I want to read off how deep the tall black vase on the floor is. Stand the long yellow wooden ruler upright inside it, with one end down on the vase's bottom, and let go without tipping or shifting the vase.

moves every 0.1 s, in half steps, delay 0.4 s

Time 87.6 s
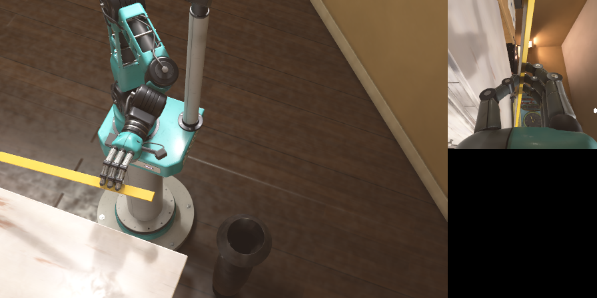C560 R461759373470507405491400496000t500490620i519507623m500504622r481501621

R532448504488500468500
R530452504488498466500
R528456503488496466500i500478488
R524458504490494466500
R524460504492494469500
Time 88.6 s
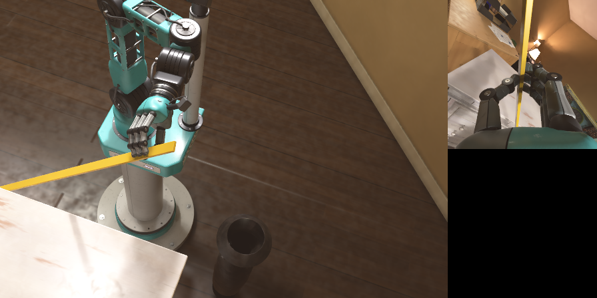C560 R479730377478508403429430511000t500490620i519506623m500504622r481502622

R541476509497480472500
R547478510499478473500
R551478512499476473500
R558480514500474475500
R564484515502472478500t500524486i500480488r500486491
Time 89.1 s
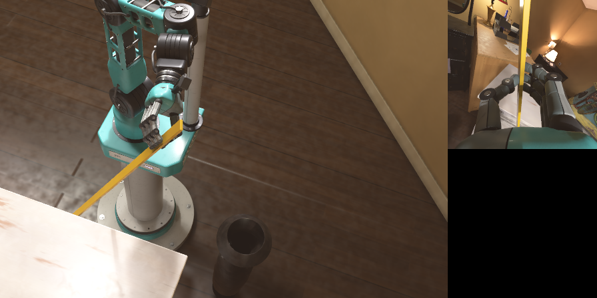C560 R488724379494509401412452501000t500490620i519506623m500504622r481502622

R573486515501470480500
R578486517501468482500
R584488518503466482500
R587490521505466483500
R591492522506466485500
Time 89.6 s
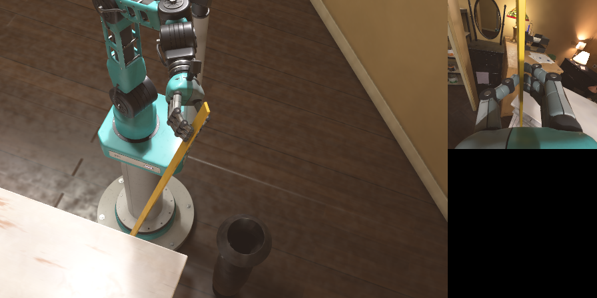C560 R507719383524507403406476475000t500490620i519505622m500504622r481503622

R593492525506466487500
R592492529506468487500
R587492530507468488500
R580494528507470489500t500524487r500484491
R566494524505476491500
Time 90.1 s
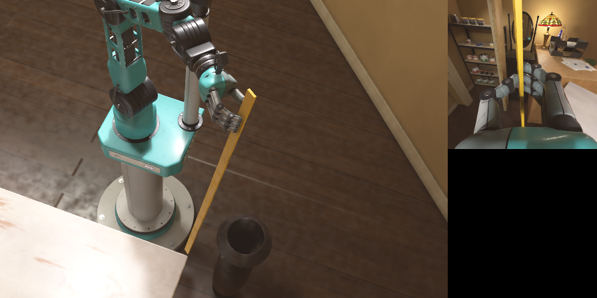C560 R530716389550507414415490449000t500490620i519505622m500504622r481503622

R557496519502480492500
R545498516502484494500
R530500512501488496500
R518498509501492498500
R509498505
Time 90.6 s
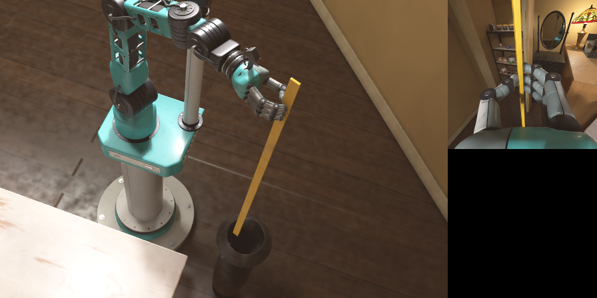C560 R550715396570505429429501429000t500489620i519504622m500504622r481504622

hold
R500500500501500498500
Ri500482489r500483490
hold
R500502500
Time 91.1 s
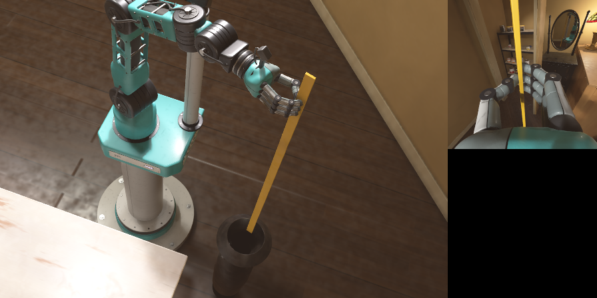C560 R555714398575504434434503425000t500489620i519504622m500504622r481504622

R500516500
R500532500
R500558500
R500580500499500502500
R501592498
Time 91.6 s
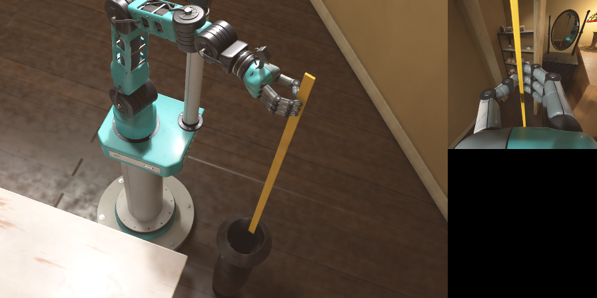C560 R555716398575504434434503425000t500489620i519504622m500504622r481504622

R502600499
R502604501
R500604500
R501606498
R502606499
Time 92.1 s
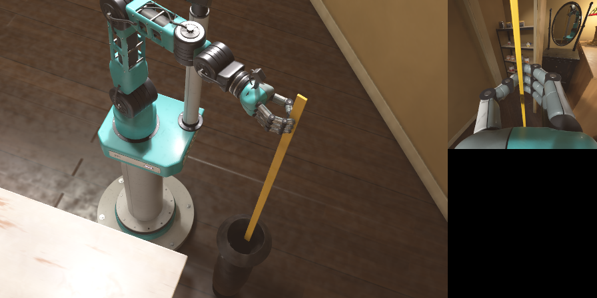C560 R555738398575504434434503425000t500489620i519504622m500504622r481504622

R502606501
R500604500
R501604498
R502606499
R502606501t500524487r500482489
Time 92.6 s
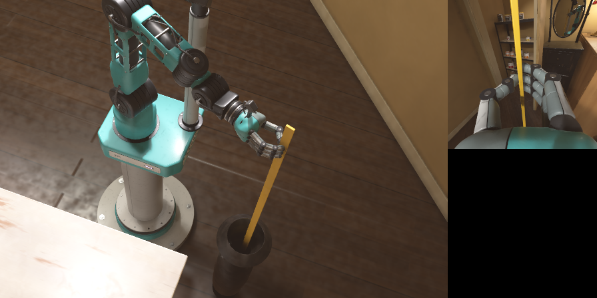C560 R555770399575504434434503425000t500489620i519504622m500504622r481504622

R502606501
R501606498
R501606498
R501608498
R502606501
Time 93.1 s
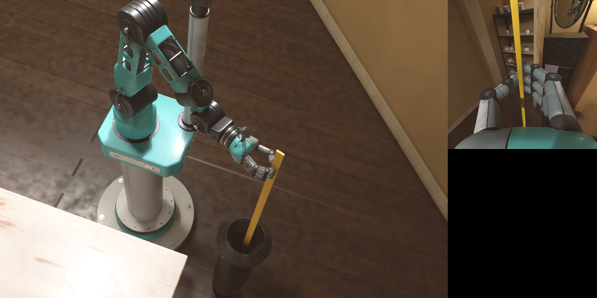C560 R555798399575504434434503425000t500489620i519504622m500504622r481503622

R502606501
R500606500
R500606500
R500606500
R500606500
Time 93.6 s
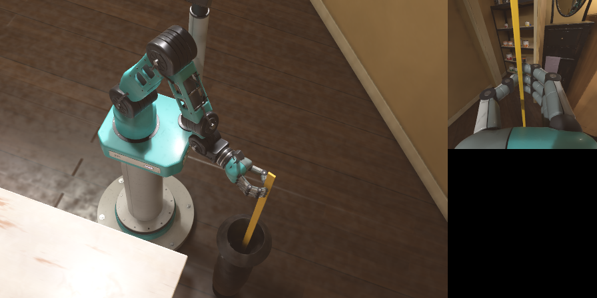C560 R555824399575504434434503425000t500489620i519504622m500504622r481503622

R501606502
R500606500
R500606500
R500606500
R499606502
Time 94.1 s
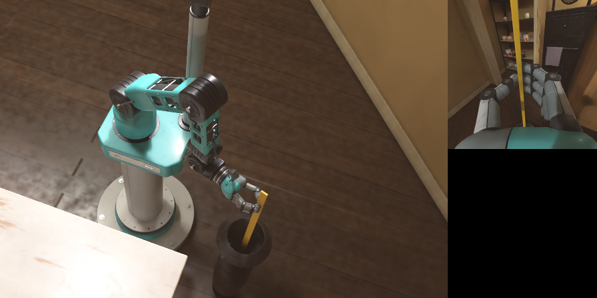C560 R555853399575504434433503425000t500489620i519504622m500504622r481503622

R499606502499498502500
R500604500
R500594500500500500500
R499584502
R499568502
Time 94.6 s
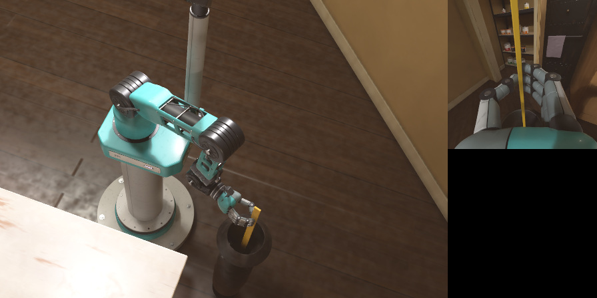C560 R556885399575504434434502425000t500489620i519504622m500504622r481503622

R500554500
R500538500
R498536501t500528482i500486493m500485492r500486493
R498522501
hold
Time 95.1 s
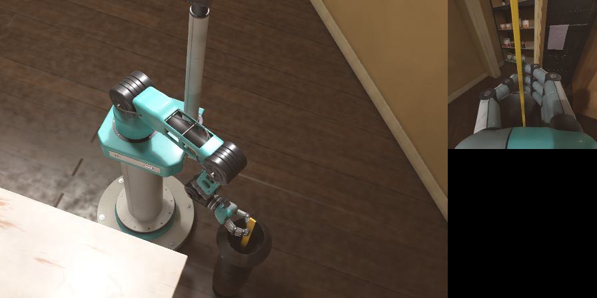C560 R556902399575503434434502425000t500489620i519504621m500503622r481503622

hold
Rt500522487i500490495m500489495r500489495
R498508499t500508496i500496498m500496498r500496498
Rt500499500i500501500m500501500r500501500
R497508497
R495504497500502500500t500499500
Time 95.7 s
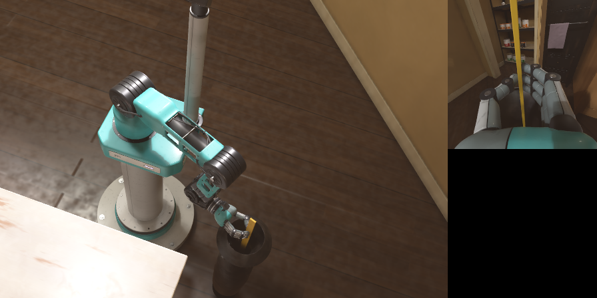C560 R556905399575503434434502425000t500489621i519504622m500503622r481503622

R495500495i500501500m500501500r500501500
R497500495t500498500i500503500m500503500r500503500
R497500495499502502500t500493500i500510500m500510500r500509500
R495500495t500488500i500514500m500514500r500514500
R495498495t500486501i500516501m500516501r500516501
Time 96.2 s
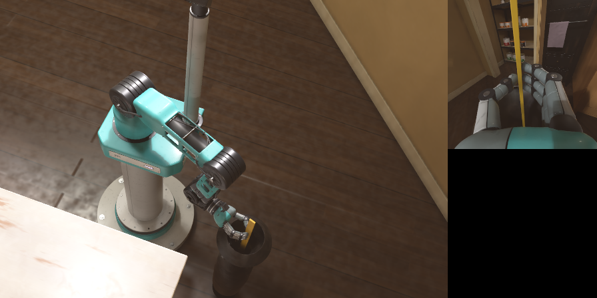C560 R555907398574504433433502426004t500486621i519506622m500505623r481505622

R497498497t500486501i500515501m500515501r500516501
R497500497501502498500t500486500i500514500m500514500r500515500
Rt500487500i500513500m500513500r500514500
R499500498502500501500t500487500i500513500m500513500r500513500
R498494499505500505500t500489500i500511500m500511500r500511500
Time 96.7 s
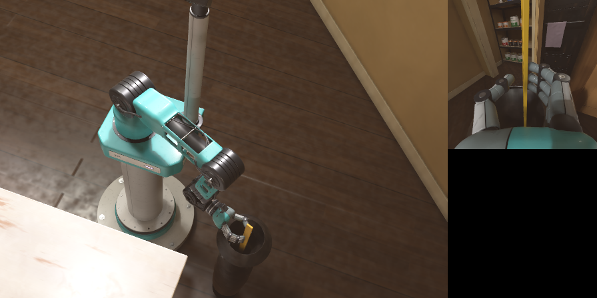C560 R554906397574504433433502426029t500476621i519520623m500519623r481519623

R498486501510500511500t500493500m500508500
R497472505516500519500t500497500i500504500
R492458508521500522500
R489444511522500525500t500501500
R486438513522500525500
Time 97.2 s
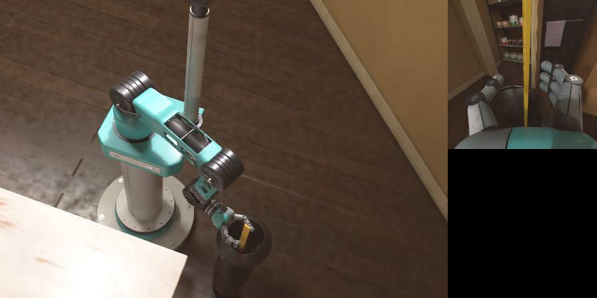C560 R553906397573508432432502427063t500459622i519538623m500537623r481538623

R483432516522500525500
R479426517524500525500
R476420520524500525500
R475416524524500525500
R474420526522500525500
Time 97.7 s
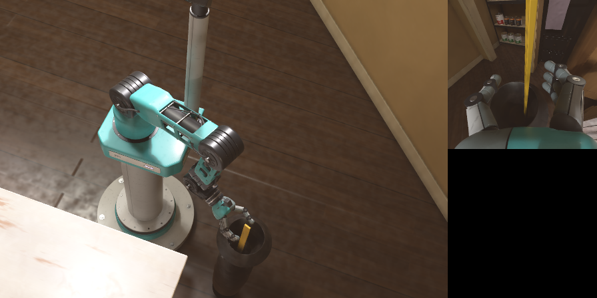C560 R550893400569536437432502427067t500458622i519540623m500540623r481540623

R475424524519500522500
R478440519516500517500
R484460514511500511500
R492482506
R498494501501500502500
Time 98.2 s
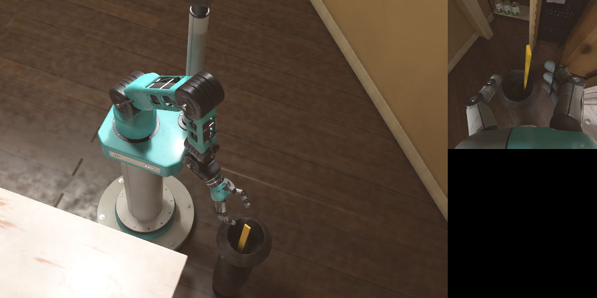C560 R542870407556564448431501428067t500458622i519540623m500540623r481540623

hold
hold
hold
hold
hold
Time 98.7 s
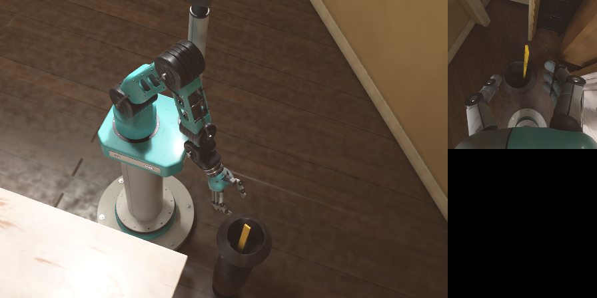C560 R540865409552570451431502428067t500458622i519540623m500540623r481540623

hold
hold
hold
hold
hold
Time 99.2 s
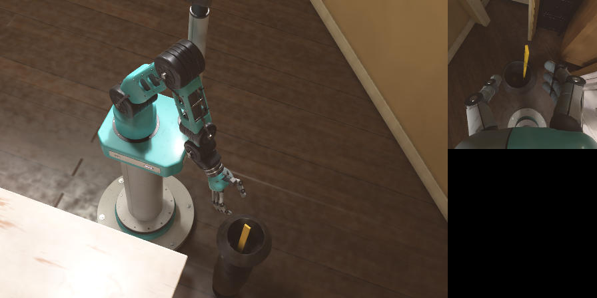C560 R540865409552570451431501428067t500458622i519540623m500540623r481540623

hold
hold
hold
hold
hold
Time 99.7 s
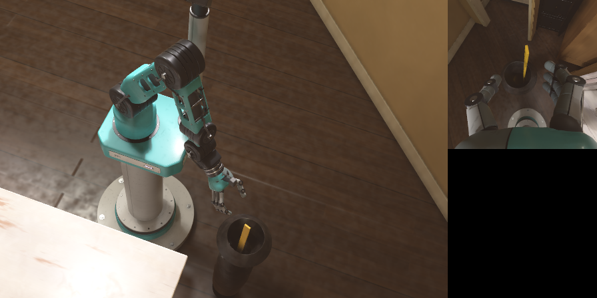C560 R540865409552570451431501428067t500458622i519540623m500540623r481540623

done
